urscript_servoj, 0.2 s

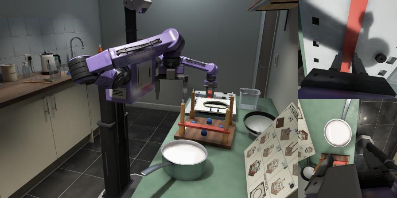R joints 154 72 50 113 66 131 -118, 410 -345 303, 0 0 -100, -96 -29 0, 94. L joints 138 93 31 98 -65 -94 -46, 419 525 39, 0 0 -100, 99 14 0, 31. Torso joints 765. Base. Camera 684 -1131 578, -40 86 -32, 91 42 -2
servoj([2.6873, 1.2609, 0.8686, 1.9638, 1.1603, 2.2805, -2.0510]) # right
rq_move(0) # right
servoj([2.4063, 1.6212, 0.5361, 1.7171, -1.1397, -1.6467, -0.8103]) # left
rq_move(171) # left
set_torso([0.765])
set_base([0.000, 0.000, 0.0000])

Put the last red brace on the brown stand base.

servoj([2.6880, 1.2629, 0.8673, 1.9635, 1.1586, 2.2811, -2.0531]) # right
servoj([2.4434, 1.6624, 0.6073, 1.7120, -1.0906, -1.7952, -0.8002]) # left
rq_move(255) # left
set_base([0.000, 0.000, 0.0002])
